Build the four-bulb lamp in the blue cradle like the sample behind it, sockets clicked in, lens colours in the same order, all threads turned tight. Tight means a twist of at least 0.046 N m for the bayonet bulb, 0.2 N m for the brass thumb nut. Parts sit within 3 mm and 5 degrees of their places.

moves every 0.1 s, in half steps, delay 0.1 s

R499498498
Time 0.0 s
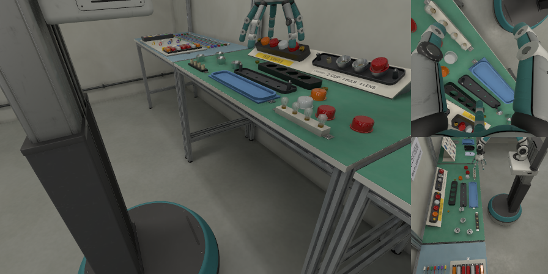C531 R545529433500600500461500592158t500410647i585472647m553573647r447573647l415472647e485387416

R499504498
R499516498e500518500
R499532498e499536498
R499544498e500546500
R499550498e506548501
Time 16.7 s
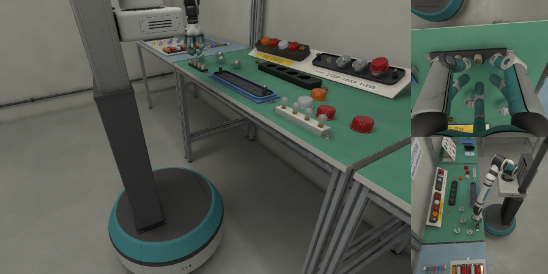C531 R479570597500600499549501587040t500472647i526491646m516523646r484522646l473491646e464425538

R473524541503492500500
R485528519502496499500
R494522505
hold
R500500497501500502500
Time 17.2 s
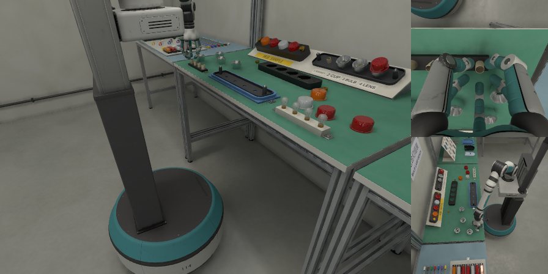C531 R475576603500600499545501589040t500472647i526491646m516523646r484522647l473491646e462432543

hold
hold
R499510498t500504500i497501500m498497500r502497500l503501500
R496522498t500508500i494502500m496495500r504495500l506502500
R496524498t500510500i491503500m494492500r506492500l509503500
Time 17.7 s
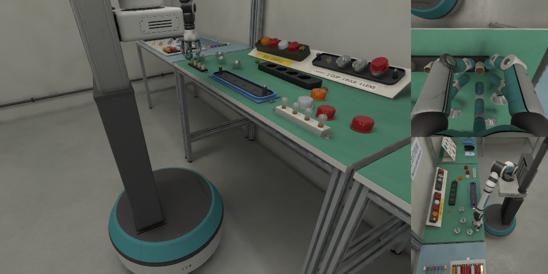C531 R474579603499600499545501589034t500475647i524492647m515521647r485520647l476492647e462434544

R499518498t500508500i489503500m494491500r506491500l511503500
R500508497t500506500i495502500m497496500r503495500l505502500
Rt500504500i495502500m497496500r503496500l505502500
Rt500504498i495502497m497496497r503496497l505502497
R499494496t500507496i491503495m494492495r506492494l509503495
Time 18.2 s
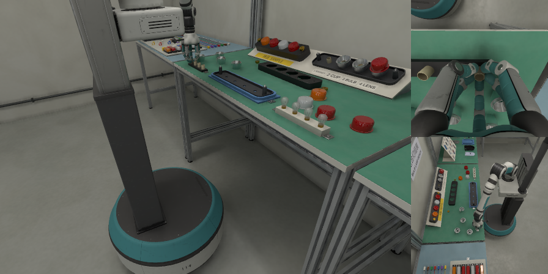C531 R474582603499600499545501589017t500484647i516495647m510513647r490513647l484495647e463436545

R499480498t500508495i489503493m493490493r507490492l511503493
R500464497i490503494m494491494r507491494l510503494
R504452489r506491495l509503495
R511448479m494492495
R526452455
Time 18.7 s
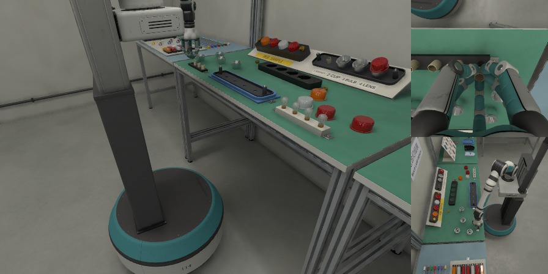C531 R475574601499600500545501589014t500485646i514496646m509512646r491512646l486495646e462431542

R540462434
R547476420
R552488414
R553494411
R551498410
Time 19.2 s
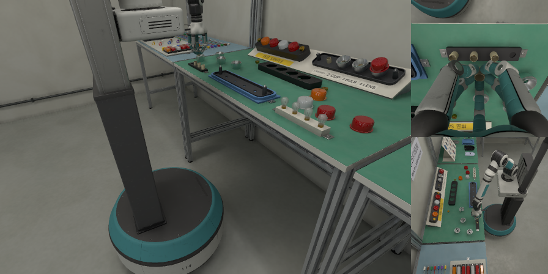C531 R487567582499600500545501589014t500485646i514496646m509512646r491512646l486495646e468419531

R554498410
R554498410
R553498411
R553498411
R553498411
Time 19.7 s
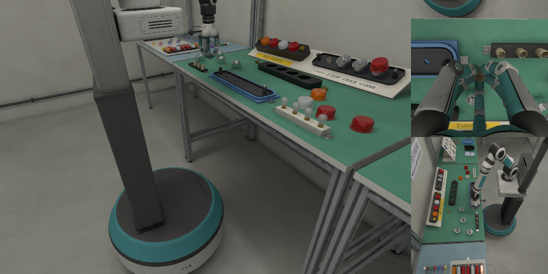C531 R504567555499600500545500589014t500485646i514496646m509512646r491512646l486495646e479413517

R553500408i490501495l508504495
R553502411
R551508415
R542520430
R528530448500500497500
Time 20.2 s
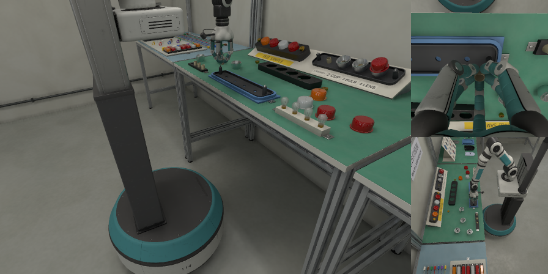C531 R518569532499600500545501589014t500485646i514495646m509512646r491512646l486496646e490412507

R515532473
R504528489
R500516497
hold
hold
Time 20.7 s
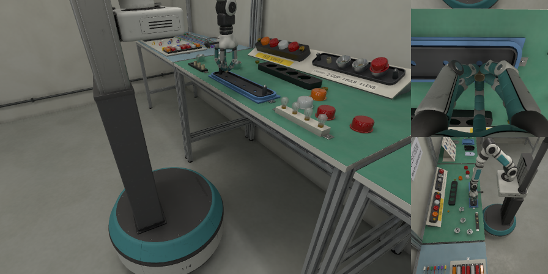C531 R520575529500600500545500589014t500485646i514495646m509512646r491512646l486496646e494416508

hold
R499516496
R499532496
R498532497
R499520498
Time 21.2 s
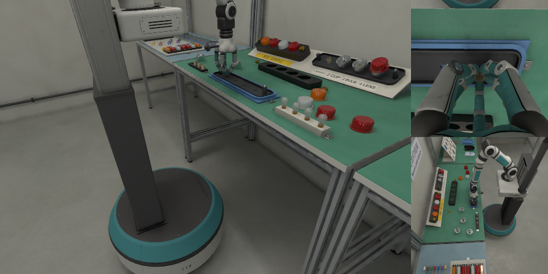C531 R520580529500600500545500589014t500485646i514495646m509512646r491512646l486496646e497419510

R498508497
Ri491503495m493492495r507491494l508502496
R500500497
hold
Rt500508496i489503494m492491494r507489493l510504495
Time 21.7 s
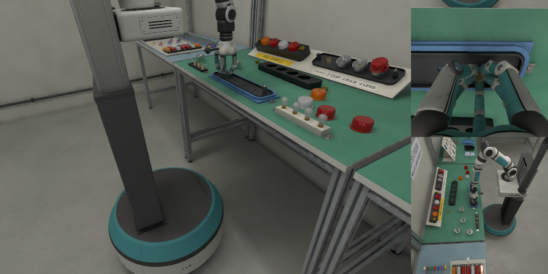C531 R520582529500600500545500589014t500485646i514496646m509512646r491512646l486495646e498421511

R499502498t500515491i479506486m487483486r513481485l519507487
Rt500523484i470509476m481475476r519474475l529510477
R499504498i470509476m481475476r519474475
R499508498
R498514497i471508477m482475477l528511478
R498520497
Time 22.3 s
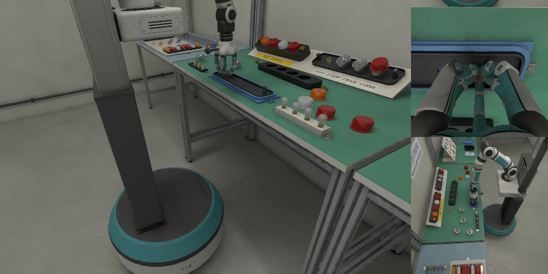C531 R520583529500600500545500589012t500486645i513497645m508511645r492511645l487495645e499422512

R499526496m482475476l529510476
R499532496
R498532497
R498532497
hold
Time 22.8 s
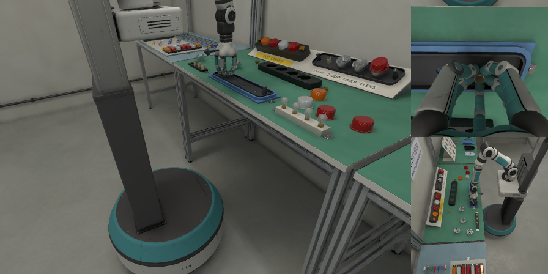C531 R520583529501600501545499589011t500486645i513497644m507511644r492511644l487495644e499423512

hold
R499522496t500514492i481505488m489484488r512484488l518507488
R499512496t500503499i496501499m498497499r502497499l504501499
R498506497t500499500i499500500m499500500r500500501l500500501
R498502497i500500499m500500499r500500499l500500499
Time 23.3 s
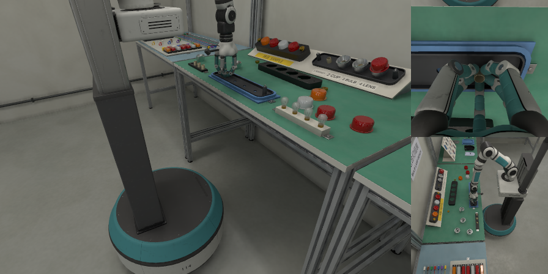C531 R520583529500600500545500589014t500484646i515497645m508512645r491512645l486494645e499422512

R499502496t500500499i500500499m500500499r500500499l500500499
R499498496t500500499i500500499m500500499r500500499l500500499
R498482497t500496500i503499500m502503500r498503500l497499500
R498464497t500490500i509496501m506508501r494508500l490498501
R498446497t500489501i511495502m507509502r493509501l489498502
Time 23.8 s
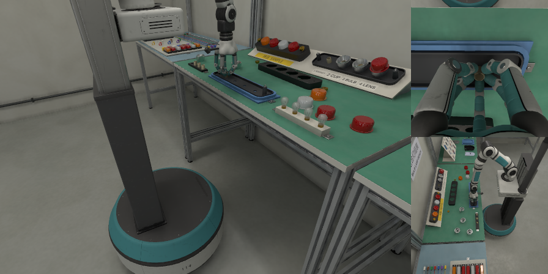C531 R520579529500600500545500589023t500479645i519495645m511516644r489516645l482493645e497419510

R497440500t500493501i508496502
R491454512
R482476526r499501501
R466492551
R453498570
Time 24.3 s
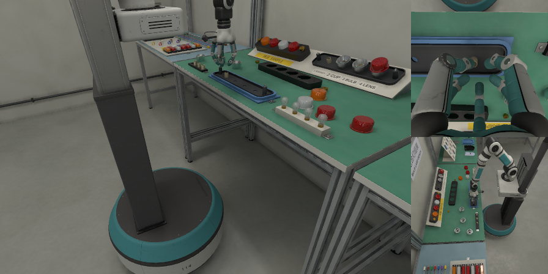C531 R516569535500600500545500589040t500472646i526491646m516522646r484522646l474491646e488412509

R442500582
R439498588
R440498589
R440498589
R441500591
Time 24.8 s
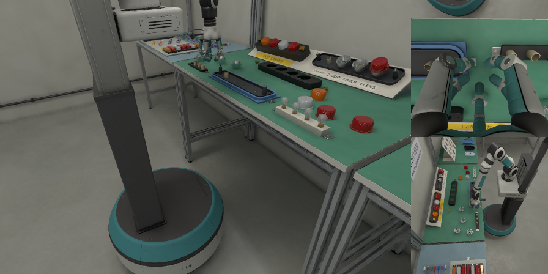C531 R500569560501600500545500589040t500472646i526491647m516522646r484522647l474491646e477415522

R439500591
R439500591
R442504588
R447512579501500502500
R456520567
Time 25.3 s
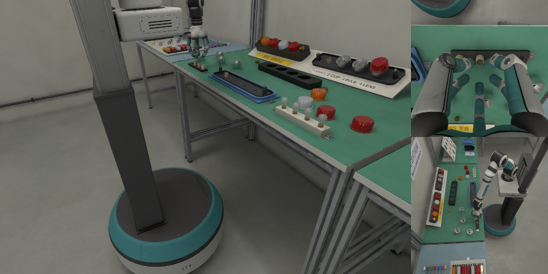C531 R484571585500600499546500589040t500472646i526491647m516522646r484522647l474491646e467422534

R472524542501500502500
R485526517
R495516504
R499504498501500502500
hold
